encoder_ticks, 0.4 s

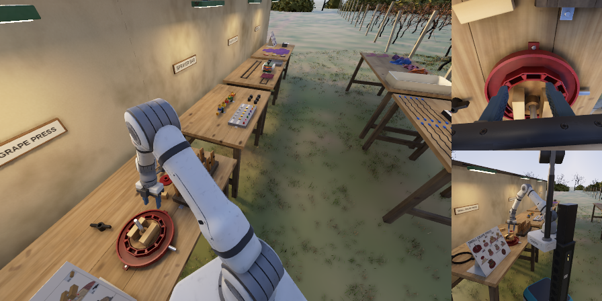R joints -16 45 103 21 41 46, 542 188 123, -17 19 -97, -73 -68 -1, 56. Torso joints 605. Base. Camera -3 108 844, 64 -38 -67, -50 -86 0
1870,2561,3215,2285,2515,2568,56,605,0,0,2048

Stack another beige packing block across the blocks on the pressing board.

1927,2683,2975,2215,2647,2519,106,605,0,0,2048
